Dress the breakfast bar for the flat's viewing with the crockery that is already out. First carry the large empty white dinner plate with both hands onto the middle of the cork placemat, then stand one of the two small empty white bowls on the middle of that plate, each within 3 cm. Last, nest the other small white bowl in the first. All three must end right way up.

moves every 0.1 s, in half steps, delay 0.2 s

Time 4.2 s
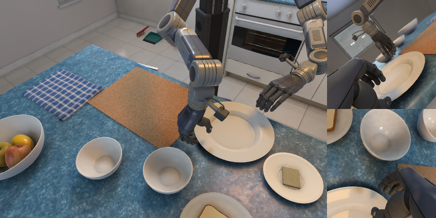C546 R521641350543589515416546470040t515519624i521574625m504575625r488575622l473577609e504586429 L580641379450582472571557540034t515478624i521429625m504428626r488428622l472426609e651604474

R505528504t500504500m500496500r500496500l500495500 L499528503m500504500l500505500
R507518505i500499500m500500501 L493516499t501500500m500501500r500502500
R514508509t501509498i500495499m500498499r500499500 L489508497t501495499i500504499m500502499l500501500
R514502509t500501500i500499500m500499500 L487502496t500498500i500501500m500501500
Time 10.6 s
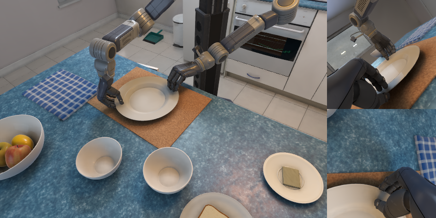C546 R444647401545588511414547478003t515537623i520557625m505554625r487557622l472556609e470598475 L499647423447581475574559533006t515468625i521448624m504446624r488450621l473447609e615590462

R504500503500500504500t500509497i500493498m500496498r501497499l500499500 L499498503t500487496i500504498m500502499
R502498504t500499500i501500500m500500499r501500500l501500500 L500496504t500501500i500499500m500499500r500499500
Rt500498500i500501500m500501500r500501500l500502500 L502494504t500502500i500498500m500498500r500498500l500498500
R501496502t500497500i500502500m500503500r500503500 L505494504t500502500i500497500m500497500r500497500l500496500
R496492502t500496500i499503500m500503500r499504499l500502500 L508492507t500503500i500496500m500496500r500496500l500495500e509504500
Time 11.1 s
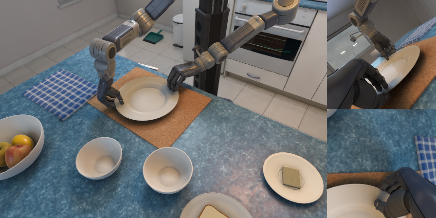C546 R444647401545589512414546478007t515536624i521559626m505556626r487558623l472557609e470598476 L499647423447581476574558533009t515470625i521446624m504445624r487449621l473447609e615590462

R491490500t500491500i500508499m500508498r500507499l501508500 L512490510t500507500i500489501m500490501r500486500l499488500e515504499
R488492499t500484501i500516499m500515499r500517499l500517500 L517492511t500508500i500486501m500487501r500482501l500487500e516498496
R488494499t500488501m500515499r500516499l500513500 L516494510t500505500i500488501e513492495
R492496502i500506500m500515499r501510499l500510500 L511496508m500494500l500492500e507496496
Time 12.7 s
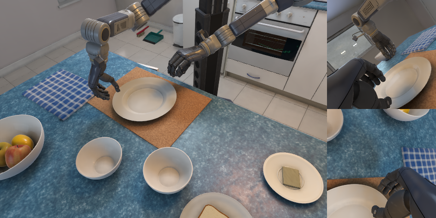C546 R442627397539592510412540474032t515524625i521571626m504570626r487571621l472572609e466589473 L506627423447582476574558534034t515478625i521429625m504429625r487428622l472427609e622566453

R520498451486486530500t500503499i500498500m500499500 L568496470
R520498451484486531500t501507499i500496500m500497500 L568496470
R518498452484486531500t500496501i500501501m500500501e505506493 L567496472
R519498454484486531500 L567498472
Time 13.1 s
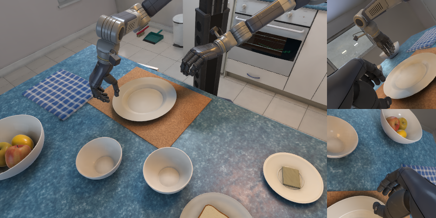C546 R445625386517598503409517462022t515530623i521567625m504568625r487568621l472571609e468591471 L520625416447582476574558534034t515478625i521429625m504429625r487428622l472427609e638571454

R519498454485486528500m500501500 L567496472
R518500452485486528500 L567496472
R518500452484486531500 L567496472
R520500451484486531500 L566498471e533538530
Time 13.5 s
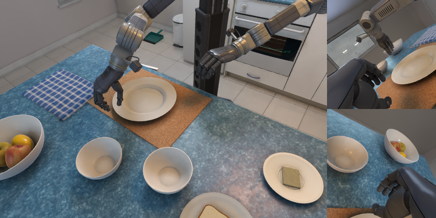C546 R448625375495600493413492452027t515527624i521568626m504568625r487568621l472571609e469593469 L535624409447582476574558534034t515478625i521429625m504429625r487428622l472427609e651583461

R519500454484486531500 L566496471
R517500455484486531500e508502485 L567496472
R516500453485488528500 L569496471
R516500453485486528500 L569496471
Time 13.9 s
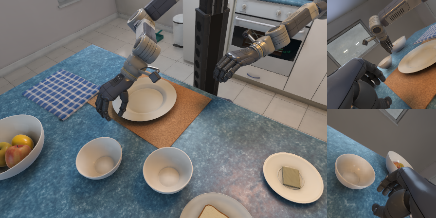C546 R451626363474594480423467445027t515526624i521568626m504568625r487568621l472571609e472595466 L549624402447581476574558534034t515478625i521429625m504429625r487428622l472427609e659590467

R517502455484486531500 L568498470
R517500455484486531500 L566498471e514504511
R517500455485486528500 L562496472
R515500459486488525500 L559496474
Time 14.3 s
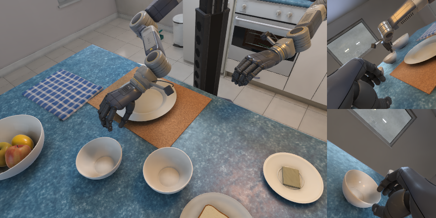C546 R454626350455582465441443443027t515526624i521568626m504568625r487568621l472571609e475596462 L566623394447581476574558534034t515478625i521429625m504429625r487428622l472427609e663593471

R511500469490490521500 L545496483
R509500482494494514500 L532498488
R503498494495498507500 L516498496
hold
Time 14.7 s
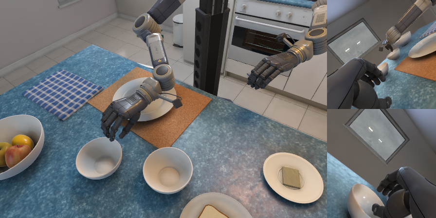C546 R456626344447573457453433443027t515526624i521568626m504568625r487568621l472571609e478597458 L574623390447581476574558534034t515478625i521429625m504429625r487428622l472427609e665594473

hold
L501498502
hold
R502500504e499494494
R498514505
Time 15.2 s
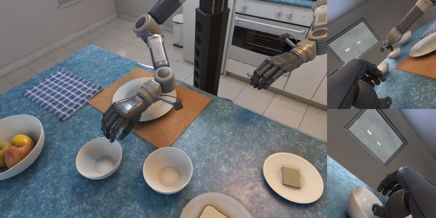C546 R456626343447572456453432444027t515526624i521568626m504568625r487568621l472571609e478598458 L575623390447582476574558534034t515478625i521429625m504429625r487428622l472427609e665594473

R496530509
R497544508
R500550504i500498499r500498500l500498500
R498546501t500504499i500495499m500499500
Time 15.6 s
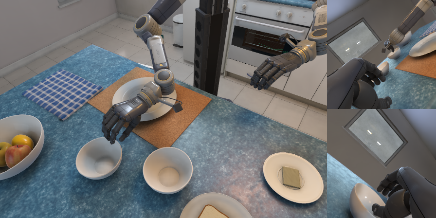C546 R455631344447572456453432444027t515526624i521568626m504568625r487568621l472571609e479599458 L575623390447582476574558534034t515478625i521429625m504429625r487428622l472427609e665594473

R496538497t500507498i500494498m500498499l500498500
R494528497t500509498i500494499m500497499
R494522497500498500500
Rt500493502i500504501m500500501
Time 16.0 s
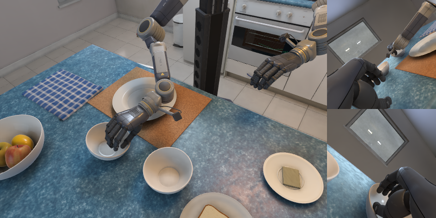C546 R454641343447572456453432444016t515533623i521562624m504567625r487566621l472569609e482601456 L575623390447582476574558534034t515478625i521429625m504429625r487428622l472427609e665594473

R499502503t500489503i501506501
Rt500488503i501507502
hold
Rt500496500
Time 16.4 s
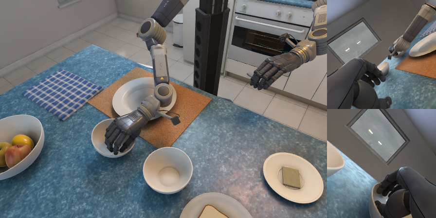C546 R453643343447573456453432443022t515528624i521565625m504566625r487566621l472569609e483601456 L575623390447582476574558534034t515478625i521429625m504429625r487428622l472427609e665594473

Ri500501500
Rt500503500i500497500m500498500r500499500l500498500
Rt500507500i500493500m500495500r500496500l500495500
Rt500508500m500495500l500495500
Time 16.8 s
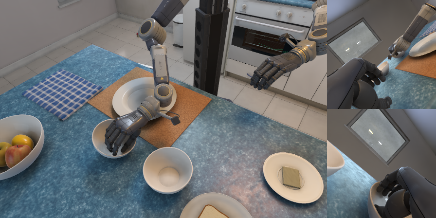C546 R453643343447573456454432443027t515525625i521566626m504566625r487566621l472568609e483601456 L575623390447582476574558534034t515478625i521429625m504429625r487428622l472427609e665594473

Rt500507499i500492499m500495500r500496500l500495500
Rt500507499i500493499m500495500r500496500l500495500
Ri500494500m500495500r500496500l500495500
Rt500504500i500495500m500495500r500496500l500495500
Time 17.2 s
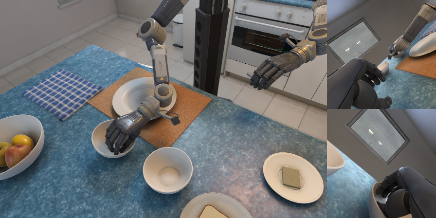C546 R453643343447573456454432443010t515533625i521558626m504560625r487562621l472562609e483601456 L575623390447582476574558534034t515478625i521429625m504429625r487428622l472427609e665594473

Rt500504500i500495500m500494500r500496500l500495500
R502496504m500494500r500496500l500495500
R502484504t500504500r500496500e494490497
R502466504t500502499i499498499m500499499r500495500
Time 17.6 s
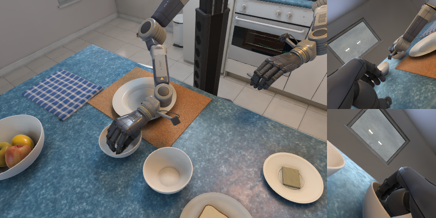C546 R453643343447573456454432443000t515539624i522552626m504553626r487556621l472556609e483601456 L575623390447582476574558534034t515478625i521429625m504429625r487428622l472427609e665594473

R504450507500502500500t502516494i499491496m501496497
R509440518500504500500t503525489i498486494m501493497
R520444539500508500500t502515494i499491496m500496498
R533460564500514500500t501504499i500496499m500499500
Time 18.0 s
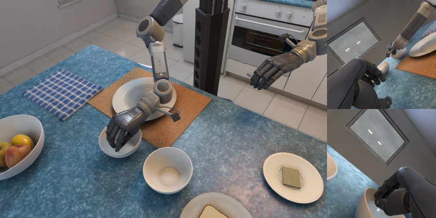C546 R454634344446573457453432444000t514544623i521551626m504549624r487551621l472553609e479599458 L575623390447582476574558534034t515478625i521429625m504429625r487428622l472427609e665594473

R544478581500518500500t501500500i501497499m500501500e500524536
R548492588500520500500i500497499e507528535
R549498590500520500500i500498499e515532533
R551498591500522500500t501502499m500499500e520534530
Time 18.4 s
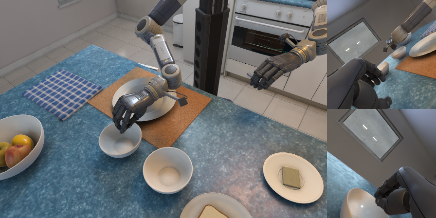C546 R463628360442573463446432450000t514541624i521550625m504550625r487551621l472553609e479604467 L575623390447582476574558534034t515478625i521429625m504429625r487428622l472427609e665594473

R551498591500522500500e523532527
R549498592501522502500e524532526
R549498592501522502500e526530525
R549498592500522500500e528528524
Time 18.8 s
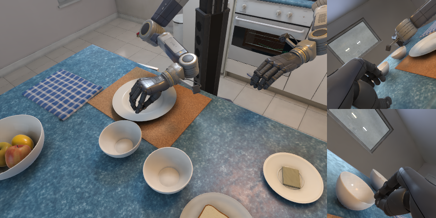C546 R472628377437573471440432458000t514540624i521549625m504549625r487551621l472553609e483611474 L575623390447582476574558534034t515478625i521429625m504429625r487428622l472427609e665594473

R549498592500520500500e543540532
R549498592501520502500i500501500e569554546
R545506583501520502500e582554550
R537516567500516504500e579542549
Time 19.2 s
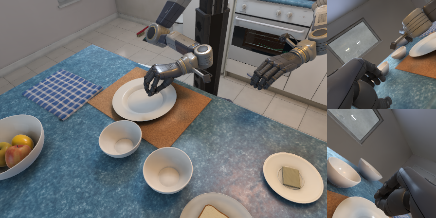C546 R482627397434573481434432468000t514540624i521549625m504549625r487551621l472553609e493620483 L575623390447582476574558534034t515478625i521429625m504429625r487428622l472427609e665594472

R525528544499510507500t501503499e562528542
R510534520499506507500i501502500e535514525
R504526507498502505500e514506509
R502512504
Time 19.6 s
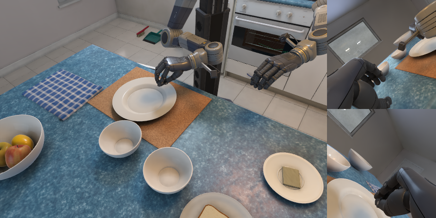C546 R489631410430570488434429475000t514539624i521549625m504549625r487551621l472553609e506627491 L575623390447582476574558534034t515478625i521429625m504429625r487428622l472427609e664593472

hold
Rt500503499
R499498503
R495494491500498500500t500500499i501505501m500503500r500503501l500502500
R491488473502494499500t500492500i501512502m500508501r500509501l499508500
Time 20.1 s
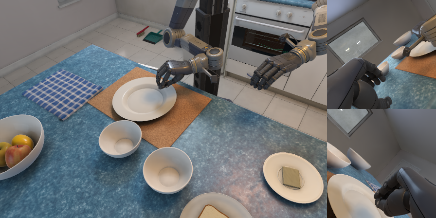C546 R489634410429569488435428475000t514540624i522548625m504549625r487551621l472553609e506627492 L575623390447582476574558534034t515478625i521429625m504429625r487428622l472427609e665594472

R481482451502490499500t500486500i501519502m500511500r501510500l500511500
R473474431501486497500t500486500i500517501m500515500r500513500l500513500
R468472415501482497500t501492500i499513499e459478442
R465472406499480498500i499505498r500506500l500506500e450468438
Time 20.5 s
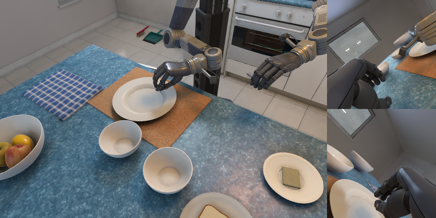C546 R486631401430570485436429471015t514530624i523561628m504559625r488560622l472562609e504626486 L575623390447582476574558534034t515478625i521429625m504429625r487428622l472427609e665594472

R463478402499480498500e455466440
R465486401500478496500e462466443
R467492405500478496500r500501500e466464448
R467496409499480498500t500501501i500499500e472464449
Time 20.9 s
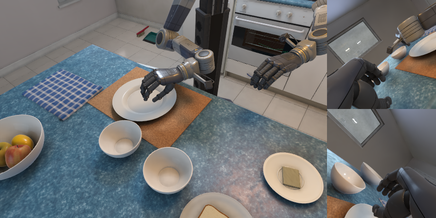C546 R478627380434571476439431461029t515525624i521569625m504567625r488568622l472570609e495619473 L575623390447582476574558534034t515478625i521429625m504429625r487428622l472427609e665594473

R471496427499484498500e479470459
R481498449499488498500e486478469
R488498472
hold
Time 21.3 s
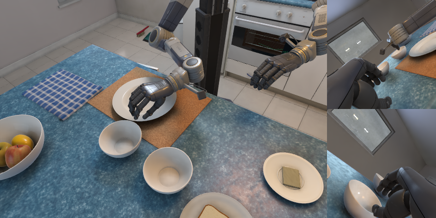C546 R472626361439573468443432453028t515525625i521568625m504568625r488569622l472570609e490613464 L575623390447582476574558534034t515478625i521429625m504429625r487428622l472427609e665594473

R501496502500498500500
hold
hold
R502510504
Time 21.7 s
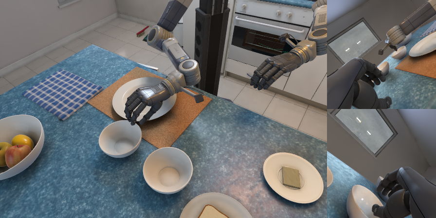C546 R470626358440573467444432452027t515525625i521568625m504568625r488569622l472570609e489612464 L575623390447582476574558534034t515478625i521429625m504429625r487428622l472427609e665594473

R503528505
R505542504
R502548504498500501500t500502500i500499500m500499500r500498500l500498500
R498546501t501505499
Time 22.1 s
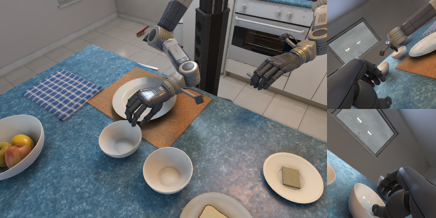C546 R471631359440573467444432452027t515525625i521568625m504568625r488569622l472570609e491613464 L575623390447582476574558534034t515478625i521429625m504429625r487428622l472427609e665594473

R496538500t500502500
R493530499t500503499i500499500
R493524499t500499500m500499500
R496514500t500499500
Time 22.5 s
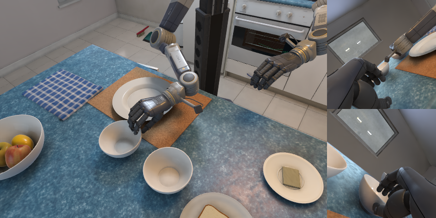C546 R470640358440572466444432453023t515529624i521567625m504567625r488567622l472569609e493615464 L575623390447582476574558534034t515478625i521429625m504429625r487428622l472427609e665594473

hold
hold
hold
R499496503
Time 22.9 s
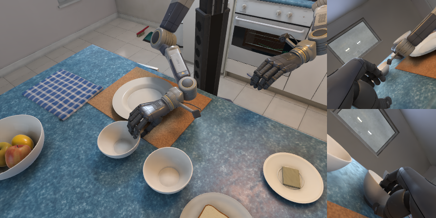C546 R469643358440572466444432453023t515528624i521566625m504566625r488567622l472569609e493615464 L575623390447582476574558534034t515478625i521429625m504429625r487428622l472427609e665594473

Rt500504500i500495500m500496500r500495500l500494500
hold
Rt500504500i500495500m500495500r500494500l501494500
Rt500503500i500495500m500495500r500494500l500494500
Rt500503500i500495500m500495500r500494500l500494500
Rt500504500i500495500m500495500r500494500l500499500
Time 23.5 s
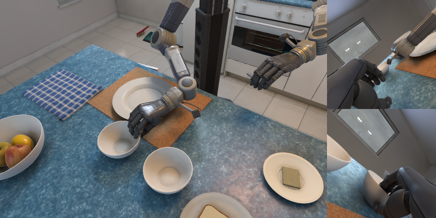C546 R469643358440573466444432453013t515532624i521561625m504561625r488561622l472562609e493615464 L575623390447582476574558534034t515478625i521429625m504429625r487428622l472427609e665594473

Rt500499500i499500500m500495500r500494500
Rm500495500
Rm500495500
Rt501512497i500492498m500499499r500498500l500498499
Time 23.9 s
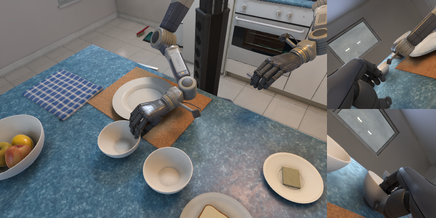C546 R469643358440573466444432453010t515532625i521559626m504554625r488553622l472560610e493615464 L575623390447582476574558534034t515478625i521429625m504429625r487428622l472427609e665594473

Rt502524492i500486495m500497497
R502498504t504533485i499481492m500495496l500498499
R502492504t503532485r500499499
R502474504r501494497e491490496
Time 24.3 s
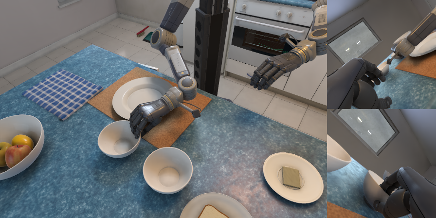C546 R469643358440573466444432452003t516535624i521556625m504551624r487551622l472559609e493615464 L575623390447582476574558534034t515478625i521429625m504429625r487428622l472427609e665594473

R503456505i500482492l501498500
R505440513500502500500
R509436531500506500500r501496498
R519448555499510503500
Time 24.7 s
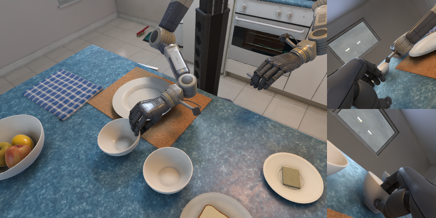C546 R469638358440573466444432452002t517536624i522556625m504550623r488550622l473560609e491614465 L575623389447582476574558534034t515478625i521429625m504429625r487428622l472427609e665594473

R527466578499516503500
R532482594499518503500e519528542
R533490598499520503500e523528544
R533494600501520502500e531528547
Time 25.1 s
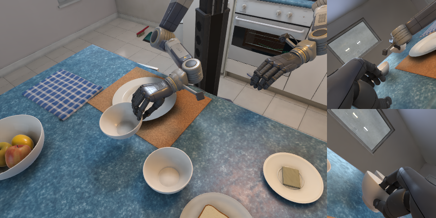C546 R473628371438573472440432458002t517536624i523555625m504550623r488550622l473560609e494619473 L575623390447582476574558534034t515478625i521429625m504429625r487428622l472427609e665594473

R533496600501520502500e536528549
R533496600499520503500t500531485i497483493l499497499e540526551
R531498594499520503500e544524550
R527508583500516504500e540518547
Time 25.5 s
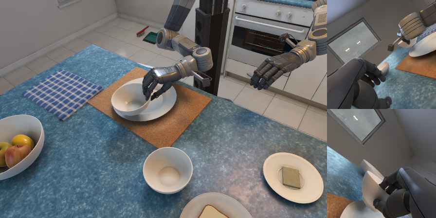C546 R480628393434573481434432467002t517536624i523555625m504550623r488550622l473560609e502625485 L575623390447582476574558534034t515478625i521429625m504429625r487428622l472427609e665594473

R523520562499512507500
R513530534499508507500
R505532513499502507500
R502518504
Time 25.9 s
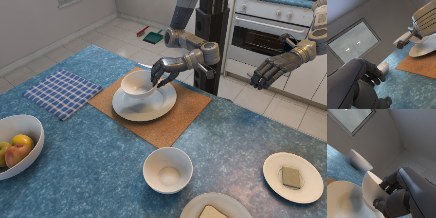C546 R485630409431571488433430474002t517536624i523555625m504550623r488550621l473559609e508627493 L575623390447582476574558534034t515478625i521429625m504429625r487428622l472427609e664594472

R502504504
hold
R502496504499500503500
hold
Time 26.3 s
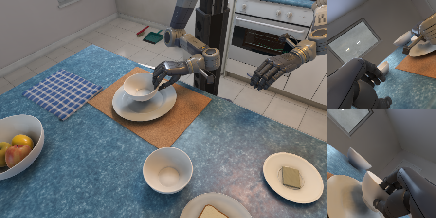C546 R485634409429570488434429475002t517536624i523555625m504550623r488550621l473559609e507627494 L575623390447582476574558534034t515478625i521429625m504429625r487428622l472427609e664594472

Rt499531485i497482492m501497499l501497499
R502502504
R501512506497500499500
R502522508496502497500m500499499r500496498l498497500e488496499
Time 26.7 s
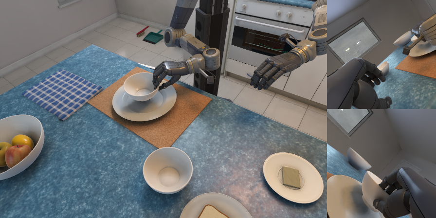C546 R485634409429569488435428475002t517534624i527553624m504550623r488550622l475560609e507627494 L575623390447582476574558534034t515478625i521429625m504429625r487428622l472427609e665594472

R501520506e483494493
R500516504497500499500t499523492i494491496m500499500r500497499l499498500e486494494
R502512504t500506498i498498499m500499500r500499500l500499499
R503506505t500499500i501501500m500501500r500501500l500500499
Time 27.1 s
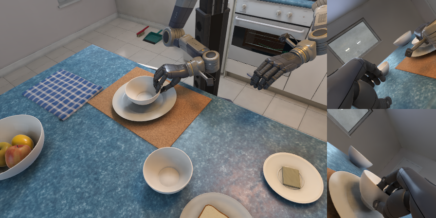C546 R485639409430570487433429477002t517533624i527552624m505550623r488551622l475562609e504626493 L575623390447582476574558534034t515478625i521429625m504429625r487428622l472427609e664594473

R505500504t500497500i502501500m500502500r500502500l501502500
Rt499497500i502502500m500504500r500504500l500504500
R504498503t498495500i502506500m500507501r500506500l501504500
R504496503t498491500i500514500m500513501r499514500l499508500
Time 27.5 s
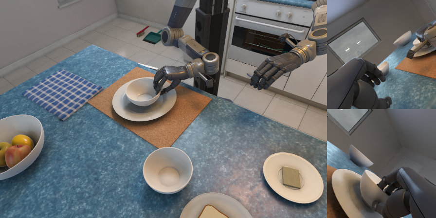C546 R486640410430570486433429477007t518531624i527554625m505551623r488553622l475563609e504626493 L575623390447582476574558534034t515478625i521429625m504429625r487428622l472427609e664594473

R506490503t498495500i497512500m500513501r500512500l499504500
R506486503t499499500i496507501r500509500l499503500
R506482503t499502500i495502501l499501500
R507484505
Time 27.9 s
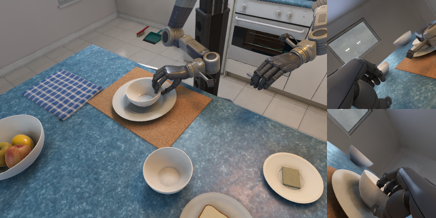C546 R487639410430570486433429477028t516523624i526567625m505565624r488566622l474569609e504626493 L575623390447582476574558534034t515478625i521429625m504429625r487428622l472427609e664594473

R505490504i497500500m500501501
hold
hold
R501482502
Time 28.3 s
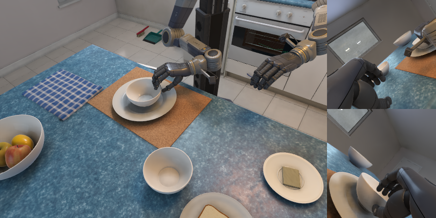C546 R488637410430570486433429477028t515525624i522568626m504568625r488568622l473570609e505626493 L575623390447582476574558534034t515478625i521429625m504429625r487428622l472427609e664594473

R501460502
R503438496500498500500
R505430484500492500500e516506483
R514450452500482500500e518506475
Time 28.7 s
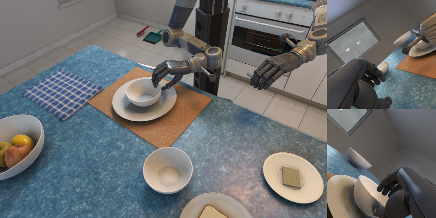C546 R488631409430570486433429477028t515525624i521568625m504568626r488568622l473570609e505626491 L575623390447582476574558534034t515478625i521429625m504429625r487428622l472427609e664594473

R520480422500472500500e495496460
R524498407501466502500e473486451
R524504402503464501500e467480449
R523506400502462499500e467478449
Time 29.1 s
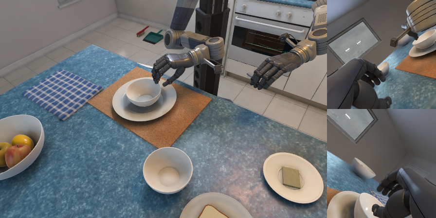C546 R491622396433571476438430466028t515525624i521568625m504568626r488568622l473570609e504626483 L575623390447581476574558534034t515478625i521429625m504429625r487428622l472427609e664594473

R524506402499462498500e468476451 L500498504
R524506402499464498500e470472450
R524504402502464499500e472468449
R523506400502462499500e474468450
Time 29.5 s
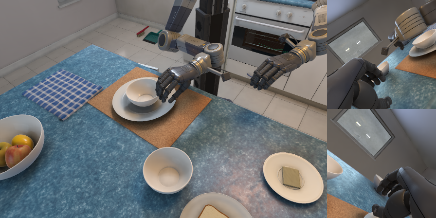C546 R497624373442571460449430449028t515525624i521568625m504568626r488568622l473570609e498621472 L575623390447582476574558534034t515478625i521429625m504429625r487428622l472427609e665594473

R523506400500462500500e476466449
R521506406500464500500e481464449
R519504414501468497500e486462451
R515504434501476497500e491468460
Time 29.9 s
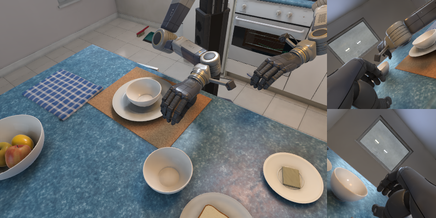C546 R502625350455572447465431436028t515525624i521568625m504568626r488568622l473570609e493613461 L575623390447582476574558534034t515478625i521429625m504429625r487428622l472427609e665594473

R511502456499482498500
R503500480
R498498496
hold
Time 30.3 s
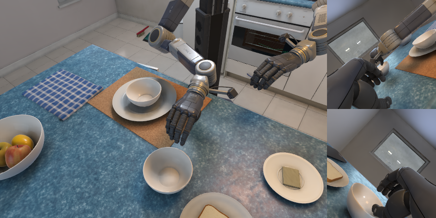C546 R506626337465573441475432431028t515525624i521568625m504568626r488568622l473570609e492609455 L575623390447582476574558534034t515478625i521429625m504429625r487428622l472427609e665594473

hold
R499516503501500502500
R499534503
R501546502
